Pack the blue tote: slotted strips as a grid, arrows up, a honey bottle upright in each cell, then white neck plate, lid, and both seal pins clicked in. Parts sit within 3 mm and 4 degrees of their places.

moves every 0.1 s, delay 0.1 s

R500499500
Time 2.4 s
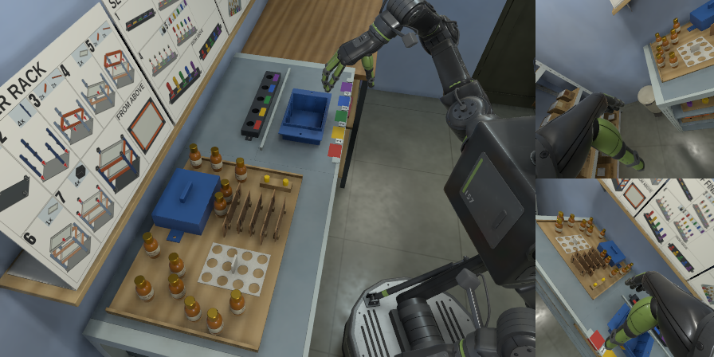C549 R559650465500600501401500487096t515488623i521606624m504606625r487607622l472604602e629641514 L561671292499600500599501513096t515512623i521394624m504394625r487393622l472396602e637656248

hold
L500500502501501500500
L499500504502502500500
L499501507503503500500
L498502510505504501500
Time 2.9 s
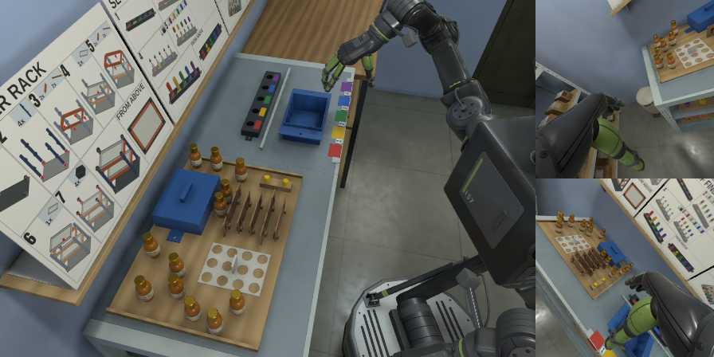C549 R559650465500600501401500487096t515488623i521606624m504606625r487607622l472604602e629641514 L561671294500600502599500510096t515512623i521394624m504394625r487393622l472396602e637656248

L498503513507505501500
L498503516508505501500
L498503519509506501500e501499500
L498502522511507501500e504498499
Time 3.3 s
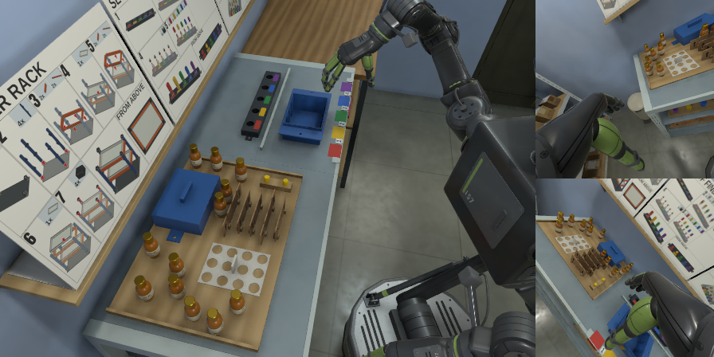C549 R559650465500600501401500488096t515488623i521606624m504606625r487607622l472604602e629641514 L560673300499599512600501504096t515512623i521394624m504394625r487393622l472396602e637657248

L498501524513507501500e504499499
L498500526515507502500e504500499
L498498527517507502500e505501499
L499495527519506502500e506501499
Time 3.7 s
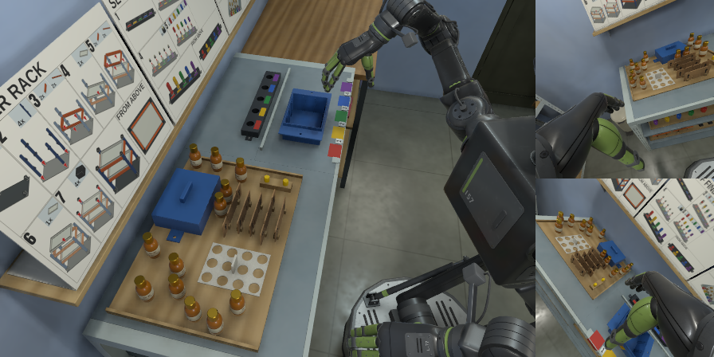C549 R559650465500600501401500487096t515488623i521606624m504606625r487607622l472604602e629641514 L559673311499595531600504493096t515512623i521394624m504394625r487393622l472396602e638657248

L499493528521505502500e506500499
L498490527522505503500e506500499
L497486525524503503500e506500499
L496483522526501502500e506501500
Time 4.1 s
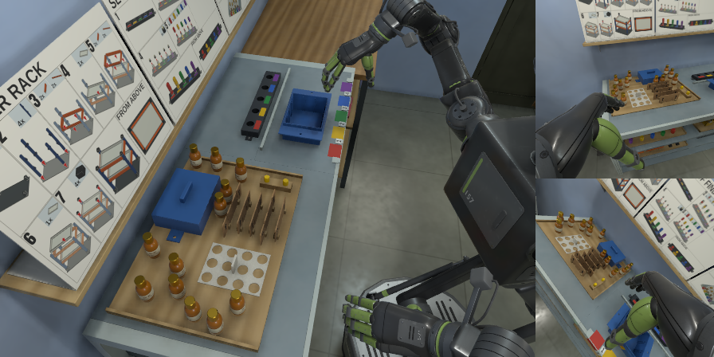C549 R559650465500600501401500487096t515488623i521606624m504606625r487607622l472604602e629641514 L558669324499581559599511487096t515512623i521394624m504394625r487393622l472396602e640657248

L494480518527499502500e506502499
L490477512528496503500e506500499
L487476506529493503500e507500499
L485474498530490502500e507499499
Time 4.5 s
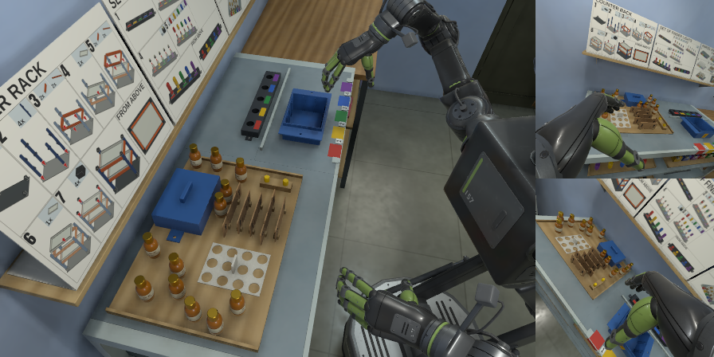C549 R559650465500600501401500487096t515488623i521606624m504606625r487607622l472604602e629641514 L554659332494551586598518496096t515512623i521394624m504394625r487393622l472396602e642657248

L482474489532487499500
L479473480538484492500
L478474471548483481500
L481477467555486473500
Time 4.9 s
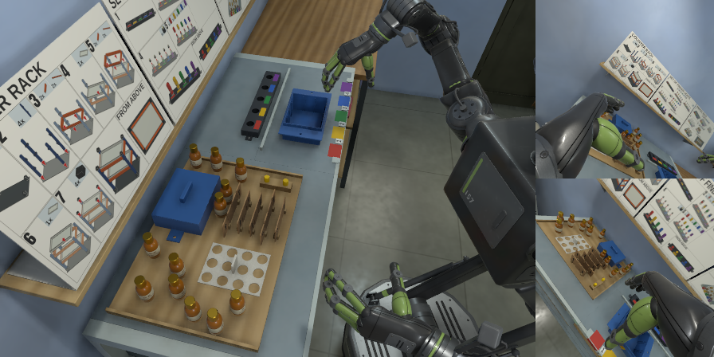C549 R559650465500600501401500487096t515488623i521606624m504606625r487607622l472604602e629641514 L546646327476503597597506524096t515512623i521394624m504394625r487393622l472396602e645657248

L485483468555491470500
L488489472553496470500
L490493474552498471500
L490498474552498471500
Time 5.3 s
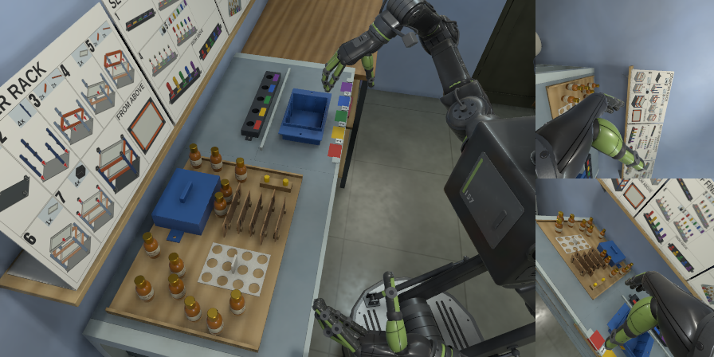C549 R559650465500600501401500488096t515488623i521606624m504606625r487607622l472604602e629641514 L538637311451443565580441509096t515512623i521394624m504394625r487393622l472396602e648656248

L491503474553498472500
L492508475553497473500
L493513476552497474500
L494517478552496475500
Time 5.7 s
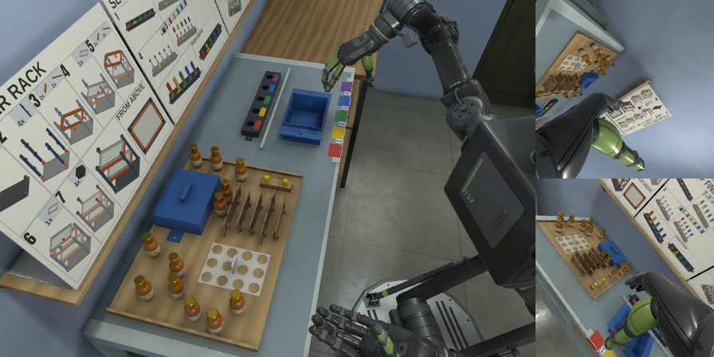C549 R559650465500600501401500487096t515488623i521606624m504606625r487607622l472604602e629641514 L534639300427435518556426463096t515512623i521394624m504394625r487393622l472396602e649656248

L496519480552496476500
L498520484552495477500
L499520488552493478500
L499517492552492478500
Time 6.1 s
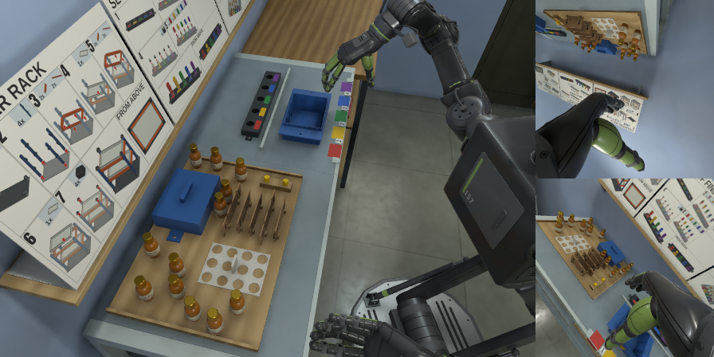C549 R559649465500600501401500488096t515488623i521606624m504606625r487607622l472604602e629641514 L532650289409475468539465415096t515512623i521394624m504394625r487393622l472396602e651655248

L498511497551491479500e491500499
Re500500499 L496503503547490482500e485496500
Re500500499 L496499508542489483500e481494500
L500499510542487481500e480494502
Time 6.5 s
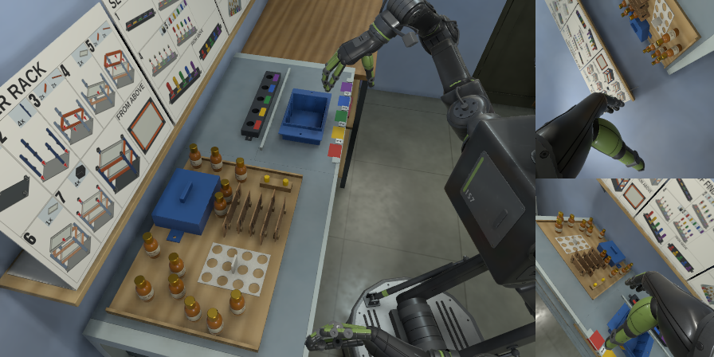C549 R559649465500600501401500487096t515488623i521606624m504606625r487607622l472604602e629641514 L531655288412519456546508412096t515512623i521394624m504394625r487393622l472396602e648655248

L506503507543483477500e482493502
L513508502537481478500e489492502
L518512498532481479500
L520513497527481481500
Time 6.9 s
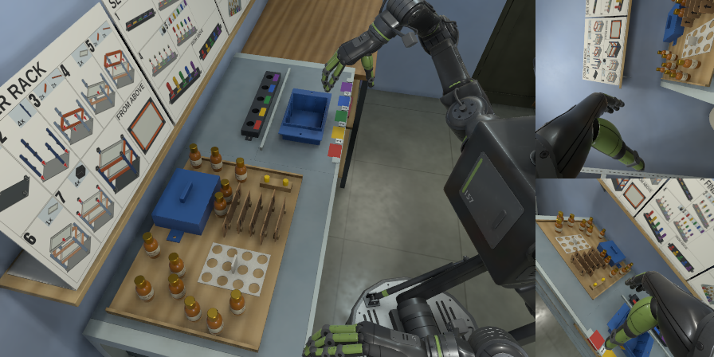C549 R559650465500600501401500488096t515488623i521606624m504606625r487607622l472604602e629641514 L536661291441572464576535445096t515512623i521394624m504394625r487393622l472396602e641651248

L522513497524481482500
L523512498521482482500
L522510499518483484500
L521508500515484485500
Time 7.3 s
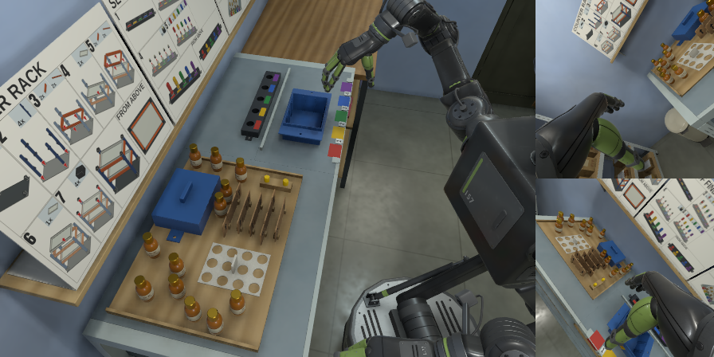C549 R559650465500600501401500487096t515488623i521606624m504606625r487607622l472604602e629641514 L547667290470593480594526479096t515512623i521394624m504394625r487393622l472396602e640651248

L520506500513486487500
L519505500511487488500
L517504500509489489500
L515503501507491491500
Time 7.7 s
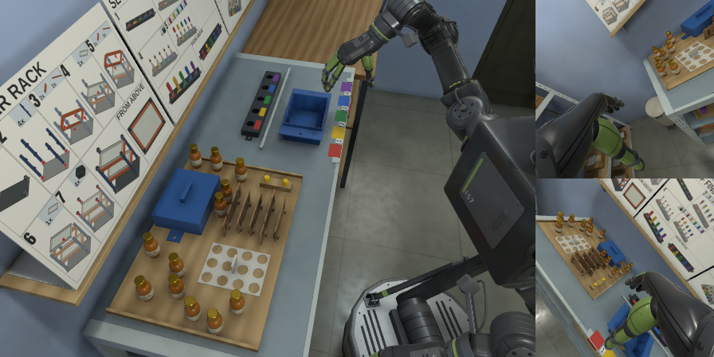C549 R559650465500600501401500487096t515488623i521606624m504606625r487607622l472604602e629641514 L555670291488599491599512500096t515512623i521394624m504394625r487393622l472396602e641650248

L512502501505492493500
L510501500504494494500
L507500500503496496500
L504500500502497498500
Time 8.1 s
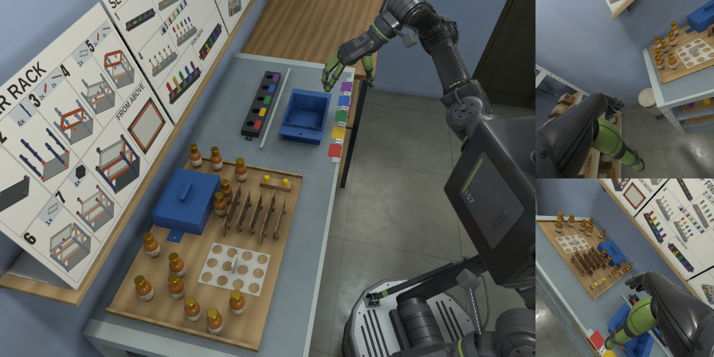C549 R559650465500600501401500487096t515488623i521606624m504606625r487607622l472604602e629641514 L560671292498600499599502511096t515512623i521394624m504394625r487393622l472396602e640650248

L502500500
hold
hold
hold
B501497496
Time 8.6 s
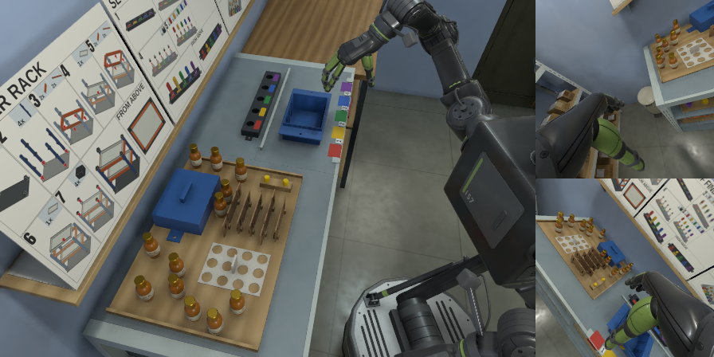C549 R559650465500600501401500487096t515488623i521606624m504606625r487607622l472604602e629641514 L561671292499600500599501513096t515512623i521394624m504394625r487393622l472396602e641650248

B502490485
B504481472
B506472459
B508464448
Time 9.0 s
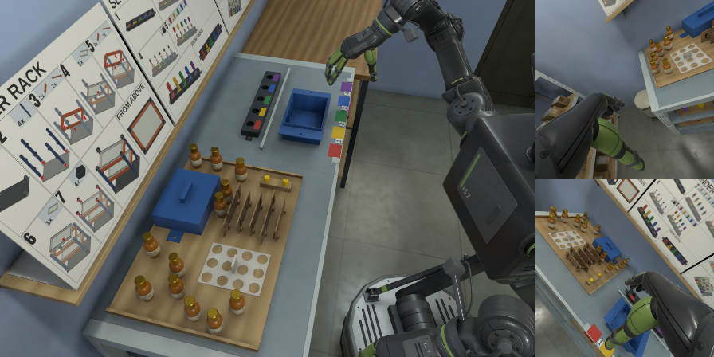C549 R562649474500600501400500493096t515488623i521606624m504606625r487607622l472604602e633641519 L555671301499600501600501507096t515512623i521394624m504394625r487393622l472396602e634650252

B509457438
B509452431
B509449426
B509448424
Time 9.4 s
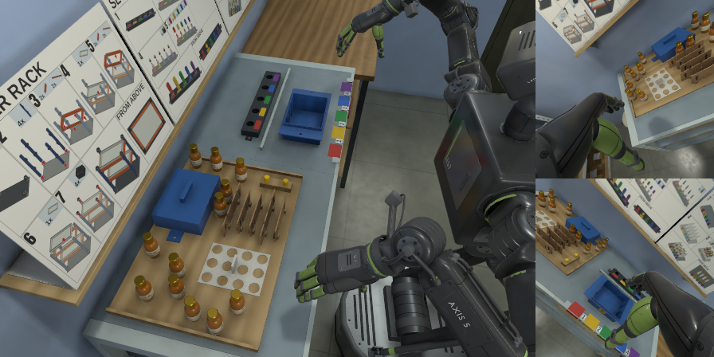C549 R575650509501600501401501512096t515488623i521606624m504606625r487607622l472604602e652641537 L535671340499600500599501488096t515512623i521394624m504394625r487393622l472396602e605650275

B509448424
B509449427
B509453432
B509458439
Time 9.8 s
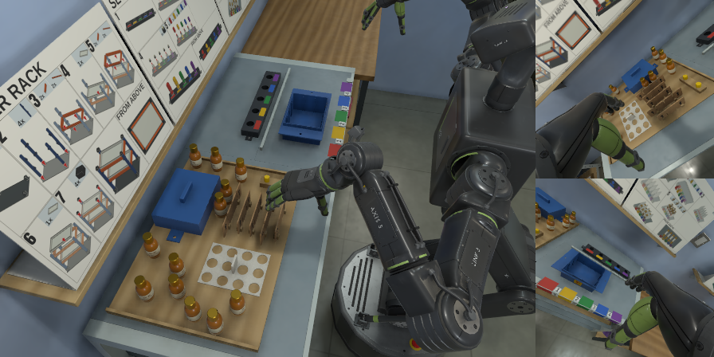C549 R602650548501600500407500536096t515488623i521606624m504606625r487607622l472604602e687641557 L522671394499600500593501464096t515512623i521394624m504394625r487393622l472396602e571650317

L501499498500500500500 B507465448
L500500496 B506472459
B504481473
B502490486
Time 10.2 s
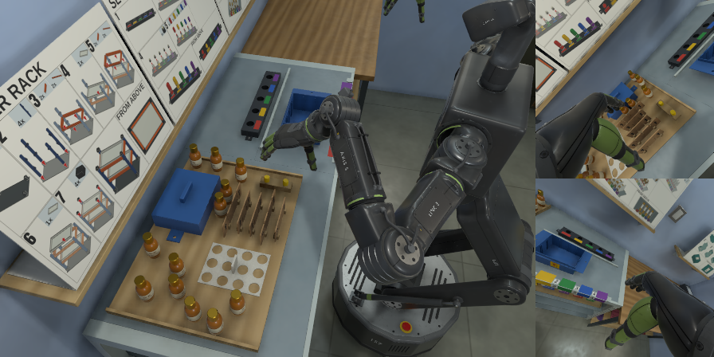C549 R619650564500600500412500547096t515488623i521606624m504606625r487607622l472604602e702641562 L520671421499600500588500453096t515512623i521394624m504394625r487393622l472396602e561650337

hold
hold
hold
hold
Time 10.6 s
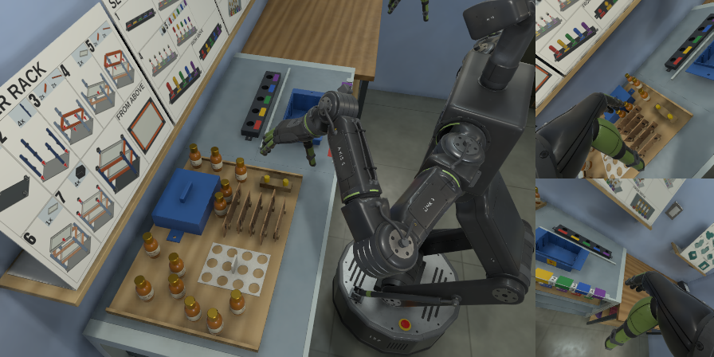C549 R621649564501600500412500548096t515488623i521606624m504606625r487607622l472604602e706641563 L520671423500600500588501452096t515512623i521394624m504394625r487393622l472396602e559650341

hold
hold
hold
hold
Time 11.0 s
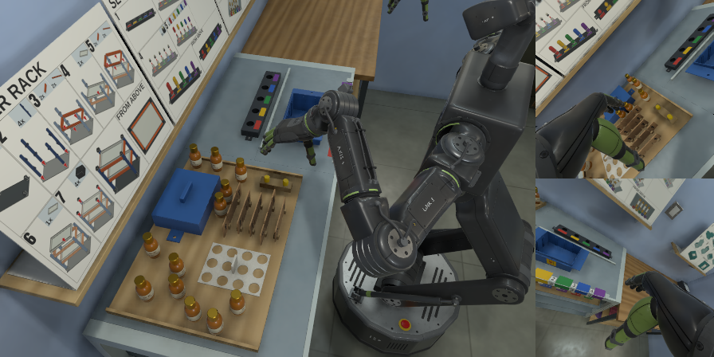C549 R621650565501600500412500548096t515488623i521606624m504606625r487607622l472604602e706641563 L521671424499600500588501452096t515512623i521394624m504394625r487393622l472396602e559650341

hold
hold
Li501500500r500511501l500502501
Li502500500m501500500r500542494l502524507
Lm502500500r502564467l506554496
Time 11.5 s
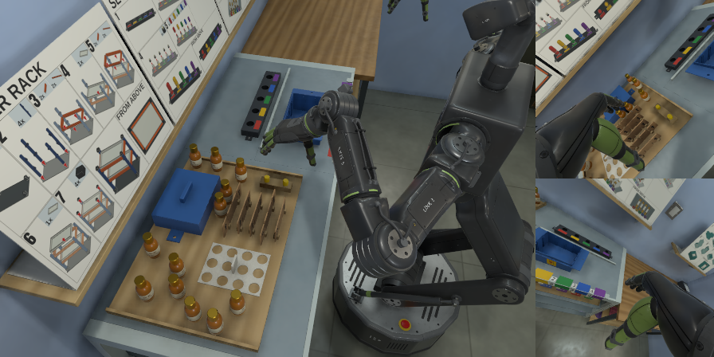C549 R621650565501600500412500548096t515488623i521606624m504606625r487607622l472604602e706641563 L520671423499600500588501452096t515512623i521394624m504394625r488395622l472396602e559650341

Li502500500m502500500r503552448l507562468
Lr502524453l504539454
hold
Lr500500493l500499484
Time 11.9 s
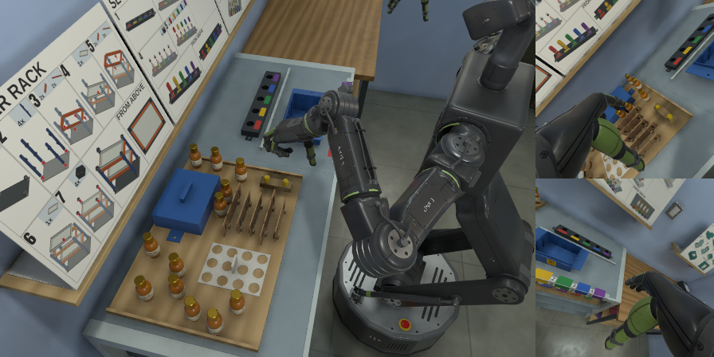C549 R621650565501600500412500548096t515488623i521606624m504606625r487607622l472604602e706641563 L520671423499600500588501452096t515512623i524395624m506394625r490460575l478462577e559650341

Lt500499500i500501500m500501500r500500497l501500495
L497506498500498501500t500488501i500515501m500512500l501500497
L492515494501496501500i500515501
L486526490501494502500t500486501i500513500m500512500
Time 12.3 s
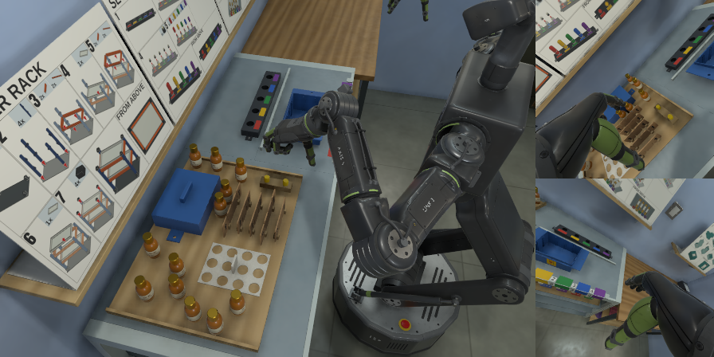C549 R621650565501600500412500548096t515488623i521606624m504606625r487607622l472604602e706641563 L520672423499600500588501453096t515509624i524399625m506397625r490460566l479461561e559650341

L481535486501492503500t500488500i500511500m500512500l500500499
L480541485501491503500t500487500i500512500m500512500
L480543486502491503500t500487500i500512500m500512500
L483540488502491504500t500488500i500512500m500512500
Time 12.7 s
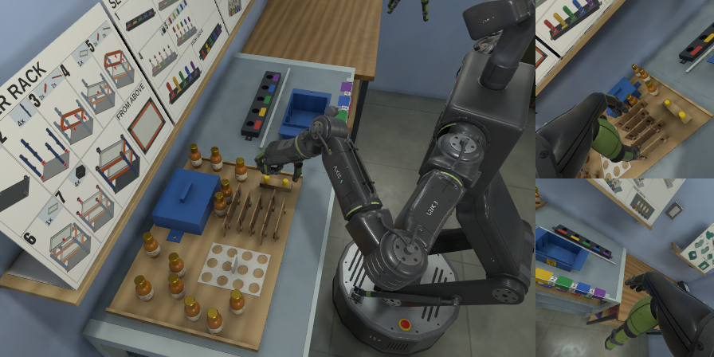C549 R621649565501600500412500548096t515488623i521606624m504606625r487607622l472604602e706641563 L513686418496600501593504463062t515492624i524417625m506414625r490460566l478461560e564653337

L488534491501490504500t500490500i500512500m500512500
L493527495501491503500t500491500i500512500m500512500
L497520499t500491500i500511500m500512500
L500513500500499501500t500490500i500506500m500510500
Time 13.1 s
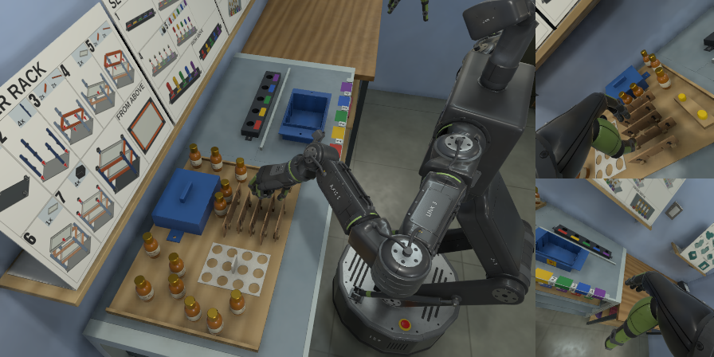C549 R621649565501600500412500548096t515488623i521606624m504606625r487607622l472604602e706641563 L507701414491600502597510476034t515479624i524432626m506428625r490460566l478461560e566655336

L500506500t500491500i500504500m500505500
Lt500496500i500501500m500503500
Li500502500
Lt500495498i499503499m500505499r500500499l501500499
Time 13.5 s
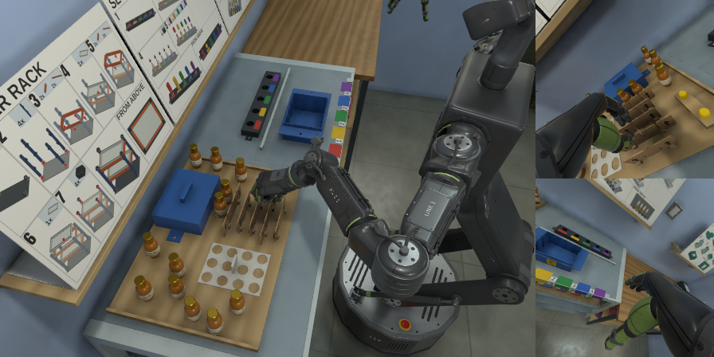C549 R621649565501600500412500548096t515488623i521606624m504606625r487607622l472604602e706641563 L507705414490599502597510476016t515469625i524439626m506437626r490460566l478461560e566655336

Lt500499500i500500499m500501500r501500500l501500500
Lt500499500i500499500r500500501
Lr500500501
hold
hold
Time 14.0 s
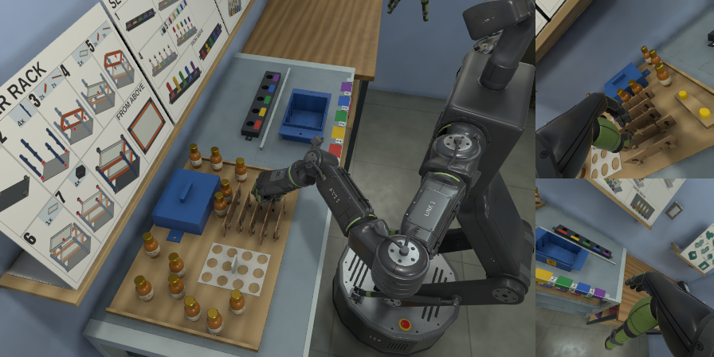C549 R621650565501600500412500548096t515488623i521606624m504606625r487607622l472604602e706641563 L507705414490599502597510476014t515468624i524439625m506439625r490460566l479461560e566655336

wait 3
L500510501
L499520501
L499524501
L500523500
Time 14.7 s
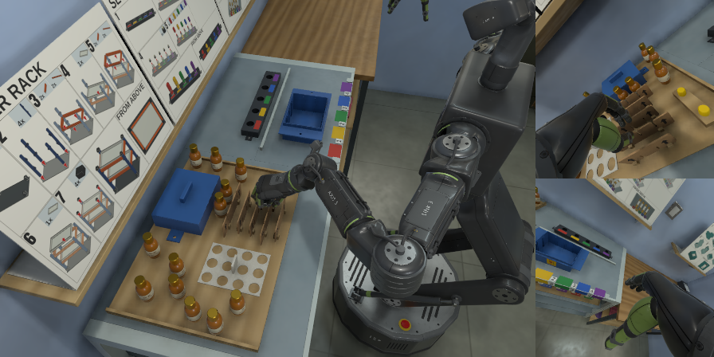C549 R621650565501600500412500548096t515488623i521606624m504606625r487607622l472604602e706641563 L506712414490599502597510476014t515468624i524439625m506439625r490460566l479461560e565656337

L500521500
L500518500
L500511500
hold
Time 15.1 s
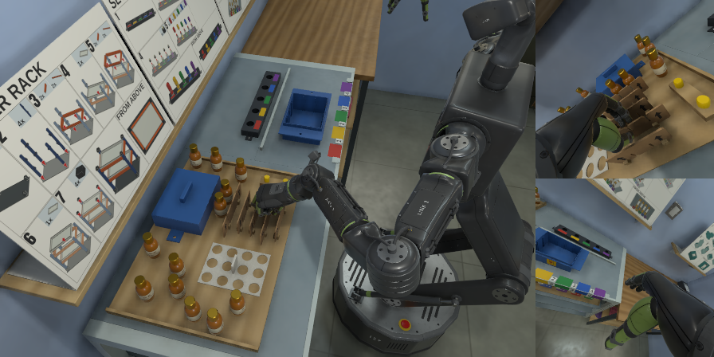C549 R621649565501600500412500548096t515488623i521606624m504606625r487607622l472604602e706641563 L506719414490599502597510476014t515468624i524439625m506439625r490460566l479461560e564657337

hold
L500499500t500495500i500505500m500505500
hold
Lt500495500i500505500m500506500
Lt500496500i500506500m500506500
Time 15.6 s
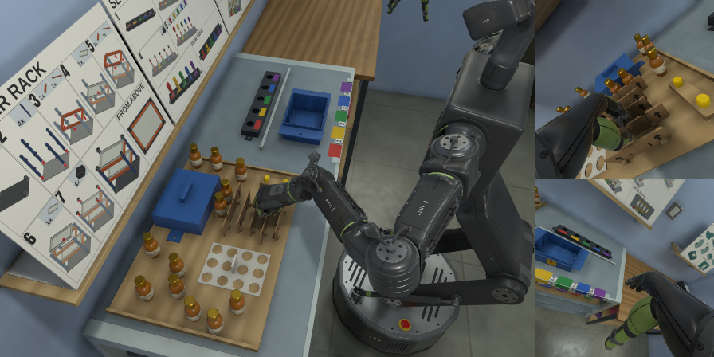C549 R621650565501600500412500548096t515488623i521606624m504606625r487607622l472604602e706641563 L506720414490599502597510476005t515464624i524443626m506443626r490460566l479461560e564657337

Lt500496500i500505500m500505500
Lt500496500i500505500m500504500
Lt500497499i499502499m500502499r500500499
Lt501492497i499503498m500504497r500500498l500500498
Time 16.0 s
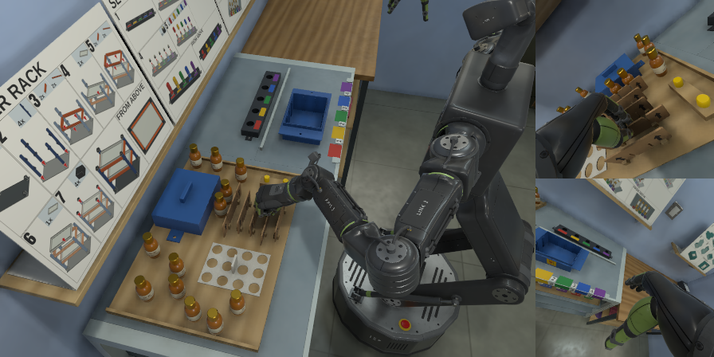C549 R621650565501600500412500548096t515488623i521606624m504606625r487607622l472604602e706641563 L506719414490599502597511476000t515462625i524447626m506447626r490460566l479461560e564657337

Lt501488495i498505497m500505496r500500497
Lr500500497l500500497
Lm499506497r500500497
Lr500500497l501499497
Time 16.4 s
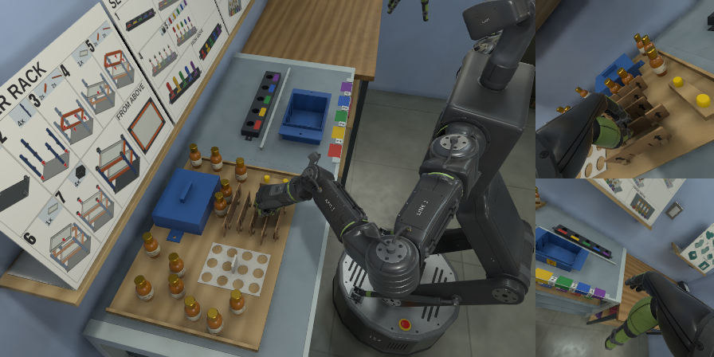C549 R621650565501600500412500548096t515488623i521606624m504606625r487607622l472604602e706641563 L506720414490599502597510476000t515460624i523447625m506447625r490460563l479461557e564657337

Lr500500497
hold
Lr500500497l500500498
L500498500
L500488500t501491498i499504499m500505498r500499497l500500498
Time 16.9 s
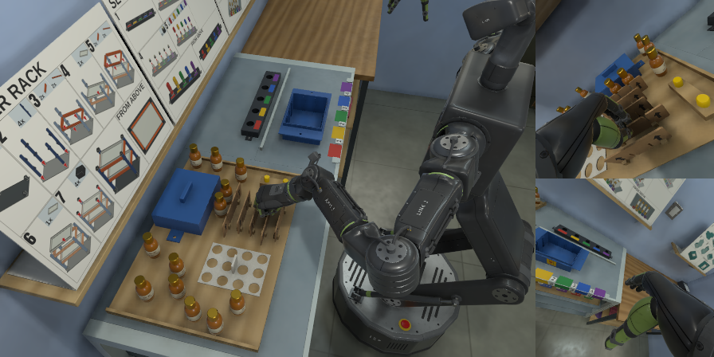C549 R621650565501600500412500548096t515488623i521606624m504606625r487607622l472604602e706641563 L506720414490599502597510476000t515461624i523447625m506447625r490460559l479460554e564657337

L500475500t501492498l500499498
L500462500t501493498i500504499m500504498
L501454502r499498500
L503451509500500499500
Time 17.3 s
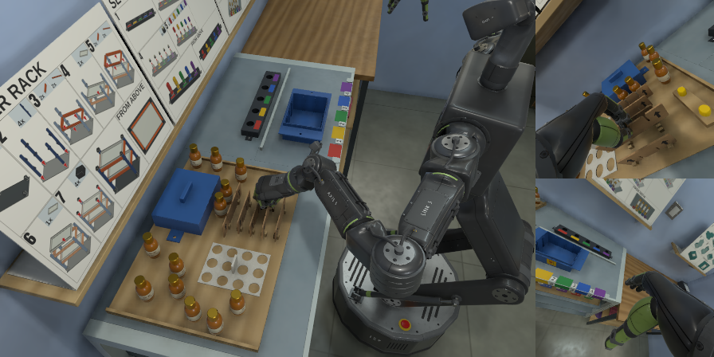C549 R621649565501600500412500548096t515488623i521606624m504606625r487607622l472604602e706641563 L507705415490599503597511477000t515461624i524447626m506447625r490459557l479459552e565655336

L505455518t501494498i499503499m500503499l500500501
Re500500500 L508469533500500499500e472496523
L511483544r500500501e463496534
L512492550499500499500e462497542
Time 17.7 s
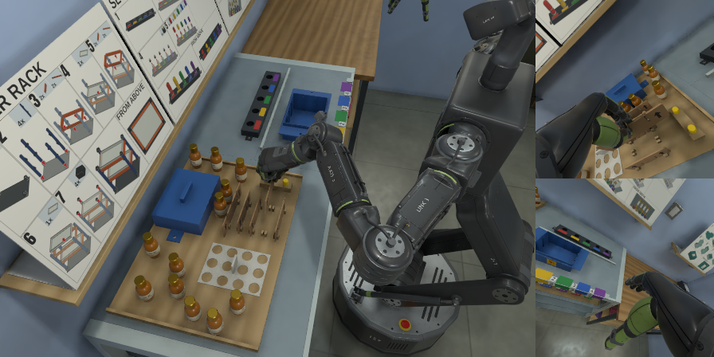C549 R621649564501600500412500548096t515488623i521606624m504606625r487607622l472604602e706641563 L509691425491600503597510477000t515461624i524447626m506447626r490458557l478459552e559654341

L513498551
L514499551500500499500
L514499551l501500501
L514500550500500499500
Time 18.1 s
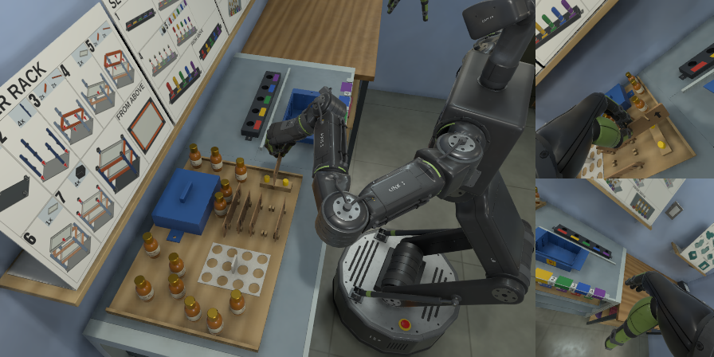C549 R621650565501600500412500548096t515488623i521606624m504606625r487607622l472604602e706641563 L515690450492600502597508477000t515461624i524447626m506447626r490458558l478459553e539654366

L514500550e480497556
L514499550500500499500e484496555
L514499551e489496557
L514500550500500499500e493499555
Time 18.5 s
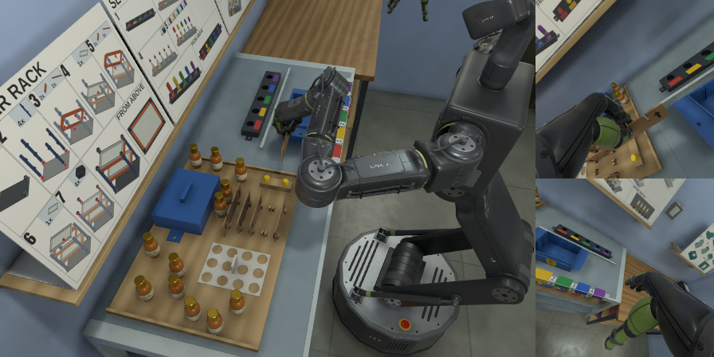C549 R621650565501600500412500548096t515488623i521606624m504606625r487607622l472604602e706641563 L520690469493600501597507477000t515461624i524447626m506447626r490458558l479459553e533653384

L514499550e498497556
L514498549
L514499549501500500500
L514500549501500499500
